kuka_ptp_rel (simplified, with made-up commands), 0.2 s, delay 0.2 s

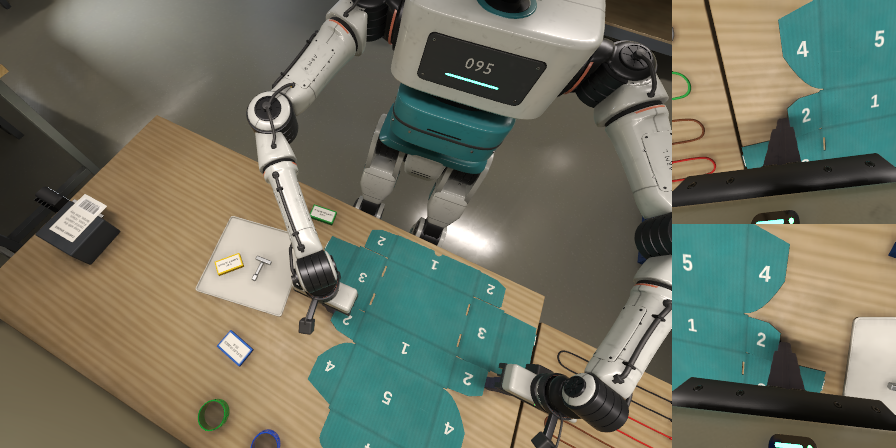R joints 76 20 -91 62 87 -74 45, 570 -105 23, 0 14 -99, -6 -99 -14, 0. L joints 78 33 -92 51 95 -75 13, 594 288 23, -1 -14 -99, -6 -99 14, 0. Torso joints 363. Base. Camera 708 -65 809, -40 -13 -91, -37 93 3

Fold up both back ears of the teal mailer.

R: PTP_REL {A1 -1.26, A2 -0.45, A3 2.39, A4 0.53, A5 1.27, A6 2.29, A7 -0.22}
R: GRIP(0.3)
L: PTP_REL {A1 -0.87, A2 0.10, A3 2.40, A4 1.73, A5 2.26, A6 0.05, A7 0.58}
